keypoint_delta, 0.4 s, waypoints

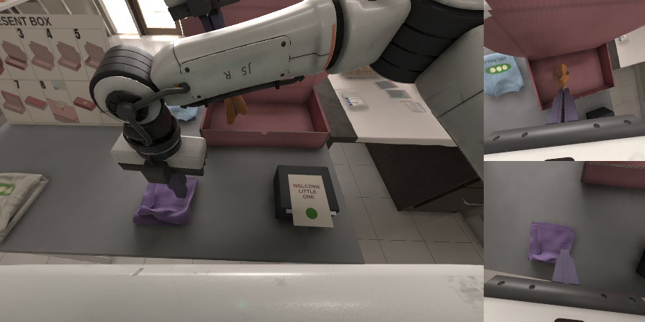R -137 363 170, -9 100 0, 100 9 -4, 0. L -31 209 426, 26 96 12, 96 -25 -13, 3. Base. Head 0 55. Camera 1221, 0 82 57, 100 0 0

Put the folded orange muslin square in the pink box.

R500500500496500500504500500 L557527501515493500507498498 B500500500
